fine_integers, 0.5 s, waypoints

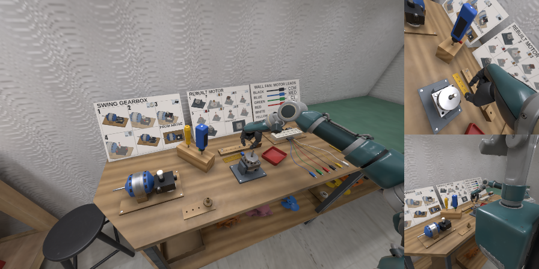R 566 -295 966, 0 3 -100, 73 69 2, 9, tips 15 30 125, 15 63 125, 7 44 74, -10 40 66, -21 39 60. Base. Head -9 36. Camera 139 -19 1365, 80 -12 -59, -16 -99 0
56555,-29522,96620,-12347,-28743,-503,862,1464,3004,12467,1532,6335,12540,658,4397,7388,-982,4029,6583,-2149,3902,5961,0,0,0,-1568,6278

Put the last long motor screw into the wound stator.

64804,-21505,91289,-17608,-26275,-675,829,1457,2992,12469,1500,6329,12546,655,4388,7388,-986,4034,6571,-2123,3906,5916,4,-5,1,-1565,6282
